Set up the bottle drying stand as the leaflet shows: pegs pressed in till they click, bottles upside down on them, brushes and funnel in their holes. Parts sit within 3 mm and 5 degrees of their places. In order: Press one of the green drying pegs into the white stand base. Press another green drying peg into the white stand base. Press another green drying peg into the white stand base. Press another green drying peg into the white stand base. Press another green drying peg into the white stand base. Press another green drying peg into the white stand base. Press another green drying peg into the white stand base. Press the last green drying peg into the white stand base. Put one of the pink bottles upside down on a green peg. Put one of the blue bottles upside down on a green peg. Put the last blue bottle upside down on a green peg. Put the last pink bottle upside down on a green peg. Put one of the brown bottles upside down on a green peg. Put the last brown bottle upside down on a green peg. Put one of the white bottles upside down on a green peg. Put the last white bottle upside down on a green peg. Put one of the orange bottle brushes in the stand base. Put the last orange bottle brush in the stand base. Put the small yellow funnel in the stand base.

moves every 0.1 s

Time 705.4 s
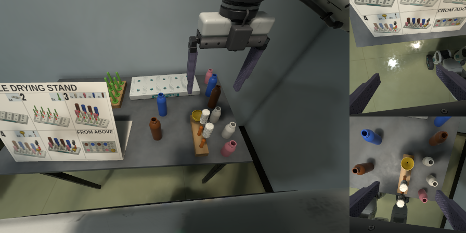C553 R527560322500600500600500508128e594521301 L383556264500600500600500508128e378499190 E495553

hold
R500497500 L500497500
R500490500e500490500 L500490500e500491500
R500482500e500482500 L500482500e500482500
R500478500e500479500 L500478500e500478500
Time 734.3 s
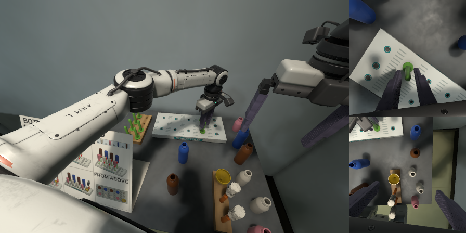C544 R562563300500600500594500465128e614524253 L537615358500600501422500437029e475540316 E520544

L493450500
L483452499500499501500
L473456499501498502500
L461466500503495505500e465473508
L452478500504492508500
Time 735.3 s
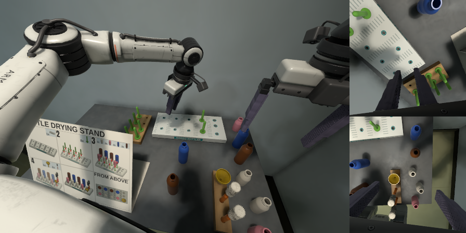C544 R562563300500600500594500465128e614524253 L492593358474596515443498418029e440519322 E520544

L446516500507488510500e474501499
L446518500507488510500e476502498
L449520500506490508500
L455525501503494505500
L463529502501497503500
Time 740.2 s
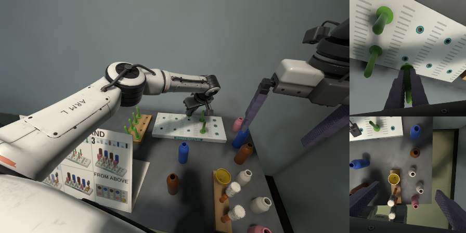C544 R562563300500600500594500465128e614524253 L520620382481589541409500459012e470537319 E520544

L503514502
L500506501
hold
hold
hold
L500501500499500500500
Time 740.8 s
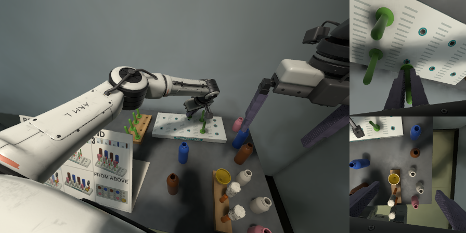C544 R562563300500600500594500465128e614524253 L520622383481589542409500459012e471539318 E520544

L499502500
L500506500
L500509500
L500511500
L500511500
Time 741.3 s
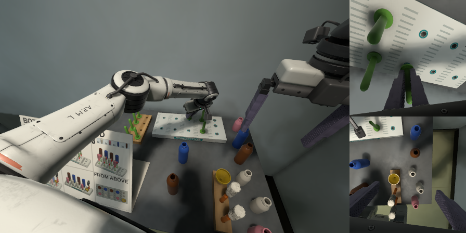C544 R562563300500600500594500465128e614524253 L520625383481589541409500459012e472542318 E520544

L500513500
L500514500
L500513500
hold
L500504500
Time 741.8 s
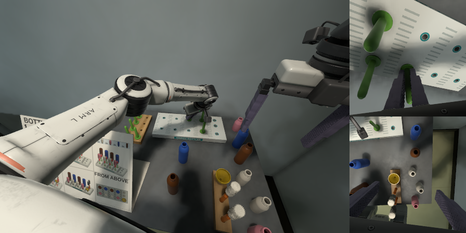C544 R562563300500600500594500465128e614524254 L520628383481589542409500459012e473544318 E520544

L500500500
L500499500
hold
hold
hold
L500499500500500500517
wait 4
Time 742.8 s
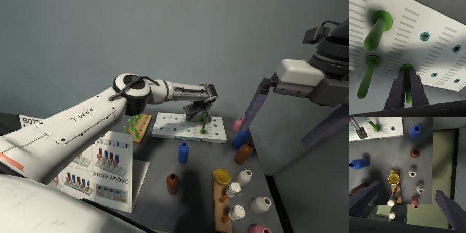C544 R562563300500600500594500465128e614524253 L520628382481589541409500459012e472543317 E520544

hold
hold
hold
L500499500
L501494497
L503486494
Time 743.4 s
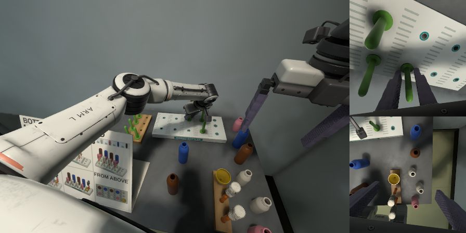C544 R562563300500600500594500465128e614524253 L520626382481589541409500459029e471543318 E520544

L505475489
L506467484
L501463480499498499500e487469504
L493463477498496498500
L477468477495492496500
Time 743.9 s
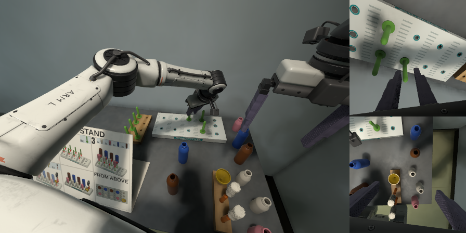C544 R562563300500600500594500465128e614524253 L520609373482590541410501457029e465529320 E520544

L463476477493488494500
L455483480492485494500
L452488482492485494500
L451490483492485493500e446491499
L450493484492485493500
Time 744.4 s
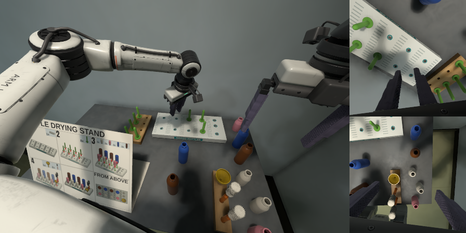C544 R562563300500600500594500465128e614524253 L500600363485595526422505438029e436521323 E520544

L449495485492485494500
L449497486492485494500
L450500487492485493500
L450504487492485493500
L450509487492486494500e454508478
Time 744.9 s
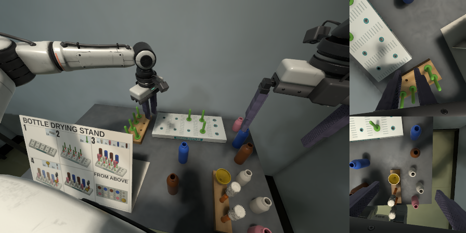C544 R562563300500600500594500465128e614524253 L469598354495600508446504416029e406523315 E520544

L453514488492487495500
L461520490495491496500
L470524493497495498500
L484519497
L495513499
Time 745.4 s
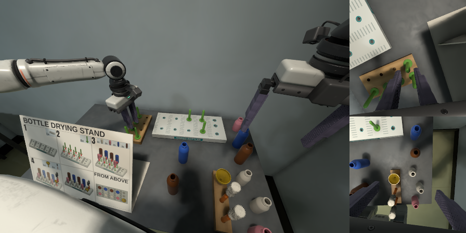C544 R562563300500600500594500465128e614524253 L451608350501600500458500409029e391529306 E520544

L500506500
L500502500
hold
hold
L500506501
L500513501
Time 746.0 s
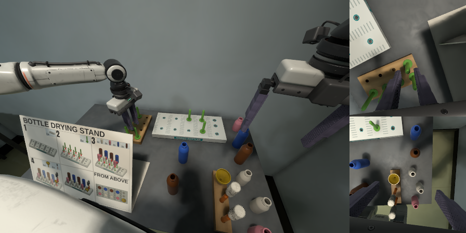C544 R562563300500600500594500465128e614524253 L451610350500600500458500409029e391530306 E520544

L500526500
L501537500e504508504
L500538500
L500533500
L500522500
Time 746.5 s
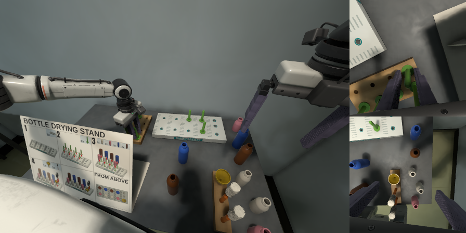C544 R562564300500600500594500465128e614524253 L451629350500600499458499409029e394536308 E520544

L500511501501500500500
L500504500
hold
hold
L500499500500500500471
hold
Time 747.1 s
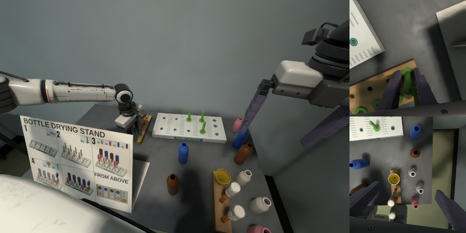C544 R562564300500600500594500465128e614524253 L451632350500600500458500409029e394537309 E520544

hold
hold
hold
hold
hold
L500495500
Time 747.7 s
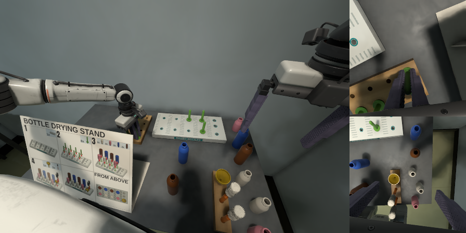C544 R562564300500600500594500465128e614524253 L451631350500600500458500409012e394537309 E520544

L500489500
L503481501
L510475501
L523473503499501500500
L536474505e526486517
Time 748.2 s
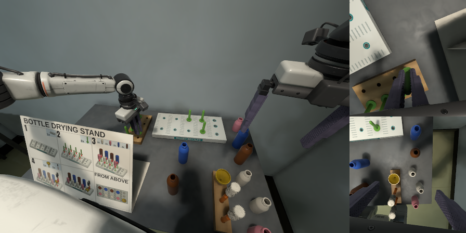C544 R562564300500600500594500465128e614524253 L456621351500600500458500409012e396533310 E520544

L543478506500501501500e533487520
L545482506500501501500e536492519
L547488506500502500500e537495517
L548491507e541497516
L549495507e543500514
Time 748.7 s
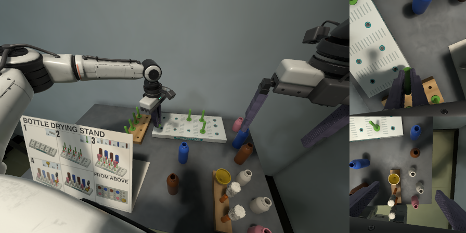C544 R562563300500600500594500465128e614524253 L481611354499600499456499410012e417528320 E520544

L548498508500501499500e543502511
L548502508e544503508
L548506508501501499500
L548511507
L544515507501502500500
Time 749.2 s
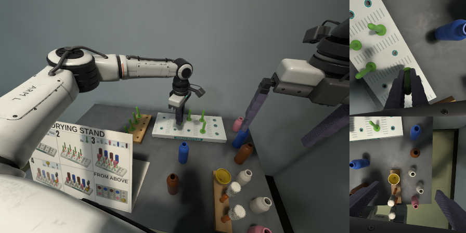C544 R562563300500600500594500465128e614524253 L508613358500600499454499411012e443531324 E520544

L533520506
L521523504502501499500
L510519503
L502512502
L500505501
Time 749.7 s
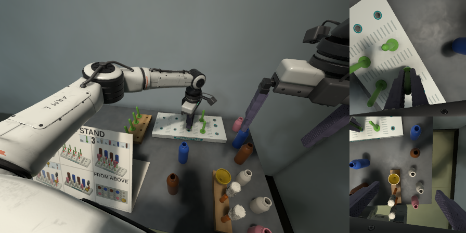C544 R562563300500600500594500465128e614524253 L519623360500600500452500412012e455538323 E520544

L499502500
hold
hold
L500500500
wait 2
L500501500
L500504500
L500507500
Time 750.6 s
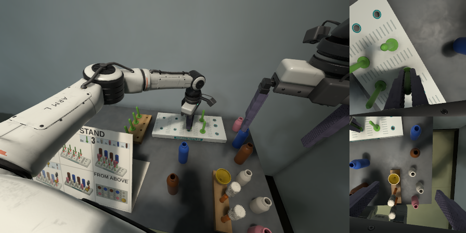C544 R562563300500600500594500465128e614524253 L519624360500600500452500412012e455539323 E520544

L500509500
L500511500e502502499
L500512500
L500514500
L500514500
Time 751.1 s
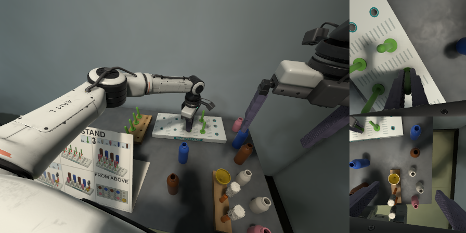C544 R562564300500600500594500465128e614524254 L519629360500600501453500412012e457542323 E520544

hold
L500507500
L500502500
L500499500
hold
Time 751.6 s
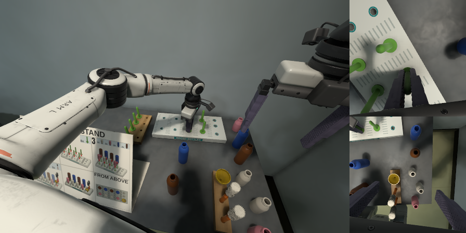C544 R562564300500600500594500465128e614524253 L519629360500600500453500412012e456542322 E520544

hold
hold
hold
L500499500500500500517
hold
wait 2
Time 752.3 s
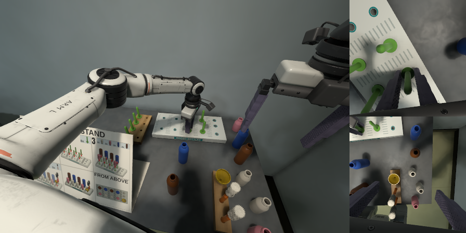C544 R562563300500600500594500465128e614524253 L519629360500600500453500412029e456542322 E520544

hold
hold
L500496500
L500489500
L500478500
L500466500
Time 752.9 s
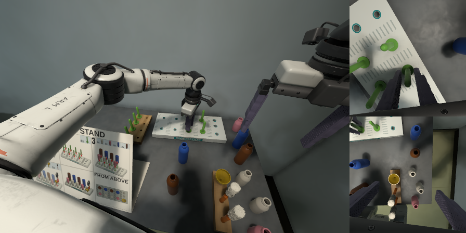C544 R562564300500600500594500465128e614524253 L519622360500600500452500412029e455539323 E520544

Re500500499 L498456501500504499500e490475502
L494451502501510497500e483471502
L485452505502515496500
L474457508503517497500
L464468511504517498500
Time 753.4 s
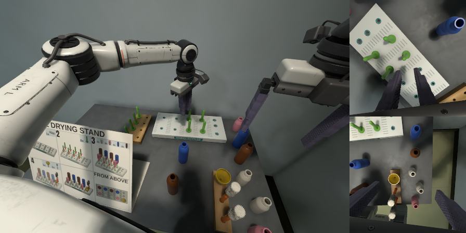C544 R562563300500600500594500465128e614523253 L510596363506600504433507426029e443525324 E520544

L456478513504517498500
L450488514504516499500e454495494
L448495515504515501500e458498492
L448500515504515502500e461501490
L449503515505515502500e463503489
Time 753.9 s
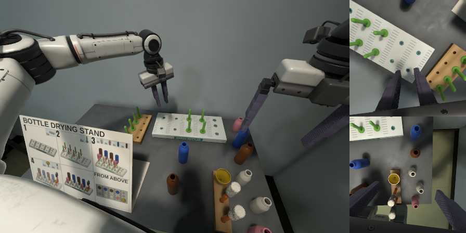C544 R562563300500600500594500465128e614523253 L482592371508599511414513450029e418523320 E520544

L448505515505515503500e466505488
L448508515505515505500e469507487
L449511516506515506500e473505487
L450515517506515507500
L455521517505514508500
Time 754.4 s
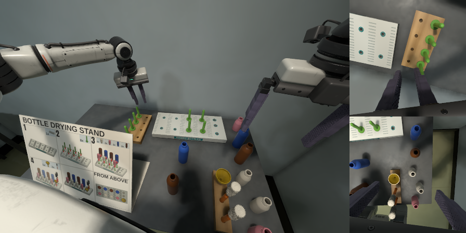C544 R562563300500600500594500465128e614523253 L456597379504598519403508476029e401526313 E520544

L464529516505514509500
L477527513504511507500
L491518508
L498510503
hold
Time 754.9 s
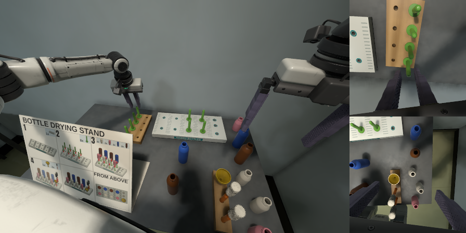C544 R562563300500600500594500465128e614523253 L445608384498597524400500491029e399531312 E520544

L500501500
hold
hold
L500506501
L500513503
L499526507
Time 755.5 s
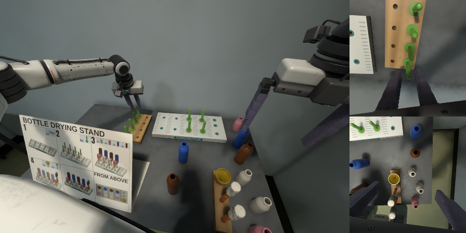C544 R562563300500600500594500465128e614523253 L445612386498597524400500491029e400532312 E520544

L499537510e512510507
L499539510e513512507
L500533508
L499522505
L499510503
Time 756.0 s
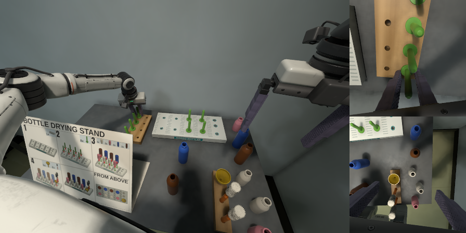C544 R562563300500600500594500465128e614523253 L445630390498597524400500490029e406539316 E520544

L500504501
hold
L500500500
L500499500500500501471
hold
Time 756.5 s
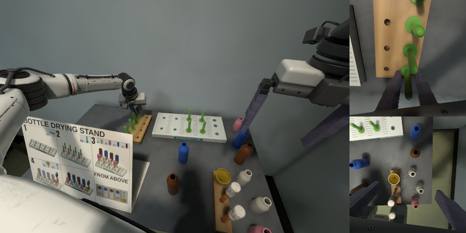C544 R562563300500600500594500465128e614523253 L445630390497597524400500491029e406540316 E520544

L500500500500500500500
hold
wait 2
L500499500
L500495500
L501489500
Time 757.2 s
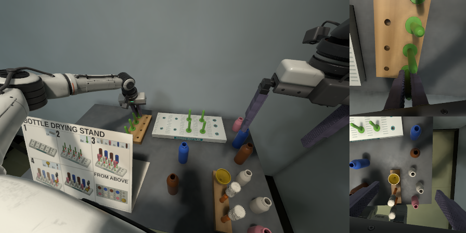C544 R562563300500600500594500465128e614523253 L445629390497597524400500490012e406539316 E520544

L504482500
L510476499
L523474497500501500500
L537475496
L544479496500501500500e523489510
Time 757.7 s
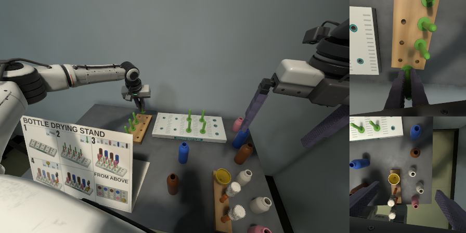C544 R562563300500600500594500465128e614523253 L452618389498597524400500491012e408535317 E520544

L545484495500502500500e528490512
L547488495
L548491495500501500500
L548496495500502500500
L548502494
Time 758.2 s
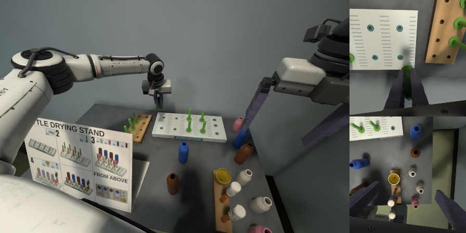C544 R562562300500600500594500465128e614523253 L481610386498597524400500494012e425531323 E520544

L547508495500501499500e538502506
L544513496500501499500e538505504
L533519497501502500500
L521523498
L509519499
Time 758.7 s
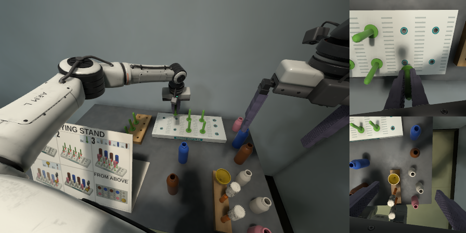C544 R562563300500600500594500465128e614523253 L501619384499597524400499497012e443537324 E520544

L502512500
L500505500
hold
hold
L500501500
L500502500
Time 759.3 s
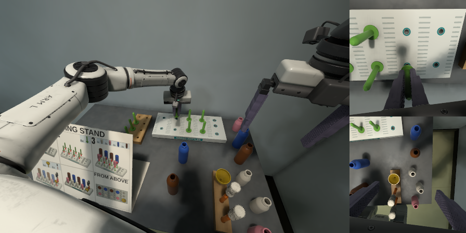C544 R562563300500600500594500465128e614523253 L502623384499597525400500497012e444538324 E520544

L500505500
L500508500
L500511500
L500512500
L500513500
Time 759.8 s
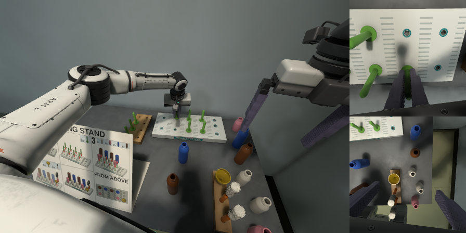C544 R562563300500600500594500465128e614523253 L502626384499597525400500497012e445541324 E520544

L500514500
L500513500
hold
L500504500
L500500500
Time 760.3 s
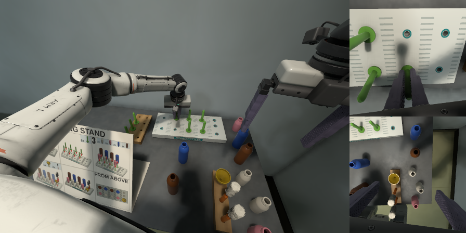C544 R562563300500600500594500465128e614524254 L502628384499597525400500497012e445542324 E520544

L500499500
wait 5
L500498500
hold
hold
L500498500500500500517
hold
hold
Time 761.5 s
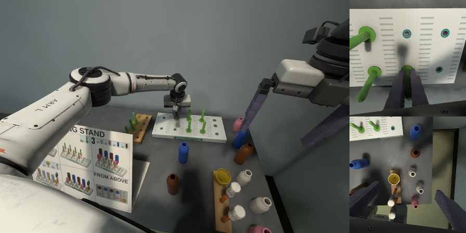C544 R562563300500600500594500465128e614523253 L502628384499597524400500497012e445542324 E520544

hold
hold
hold
L500497499
L500491498
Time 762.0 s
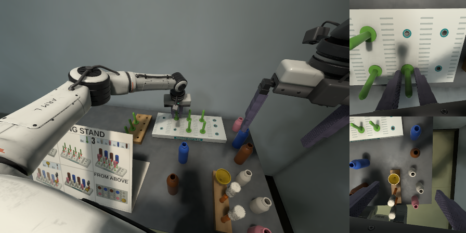C544 R562563300500600500594500465128e614523253 L502626383499597525400500497029e445541324 E520544

L500480495
L500469492e490481501
L499460490e488475500
L495456489499500500500e486473499
L487457489
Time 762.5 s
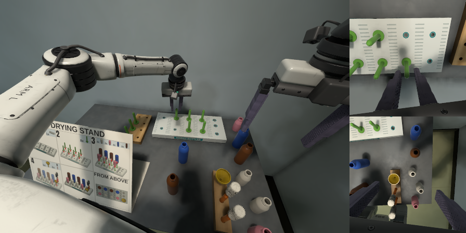C544 R562563300500600500594500465128e614523253 L500607379499597525400500497029e438530324 E520544

L474462491499499500500
L463472493497497500500
L455482496495494499500
L451490498494492499500
L450495499493492499500
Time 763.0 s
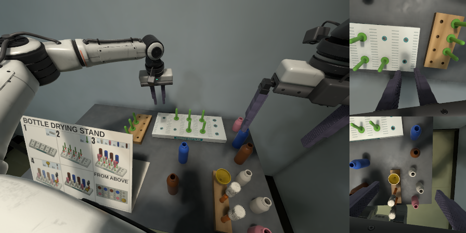C544 R562563300500600500594500465128e614523253 L478595376499598518401501487029e419524320 E520544

L450500500493492499500e471501490
L449505501493491499500e474502490
L450509501493491499500e477506491
L452514501493491499500e482507493
L458520501493491500500
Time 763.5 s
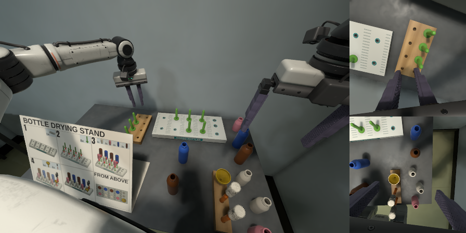C544 R562563300500600500594500465128e614523253 L451599376500600505404501471029e405527315 E520544

L467526501494493500500
L479525500496495500500
L491518500
L498509500
hold
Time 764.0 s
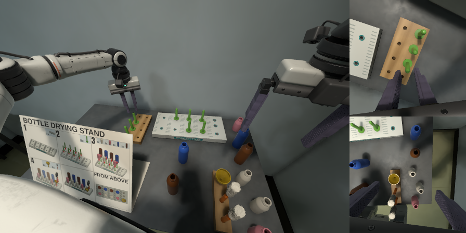C544 R562563300500600500594500465128e614523253 L443609377500600499406500465029e403531314 E520544

L500501500
hold
hold
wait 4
L501506500
L501514499
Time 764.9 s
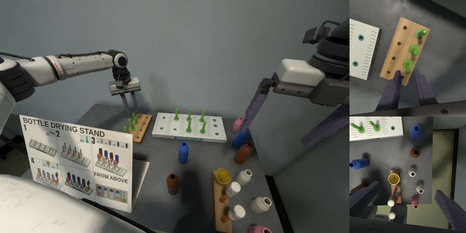C544 R562563300500600500594500465128e614523253 L443611376500600499406500465029e403532314 E520544

L500527500
L500536500
L500538500e504512501
L500533500e505509502
L500522500
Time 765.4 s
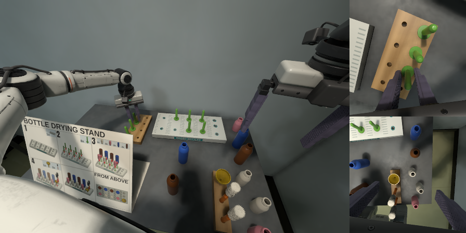C544 R562563300500600500594500465128e614523253 L443629376500600499406499465029e406538316 E520544

L500512500
hold
hold
L500500500501500500471
hold
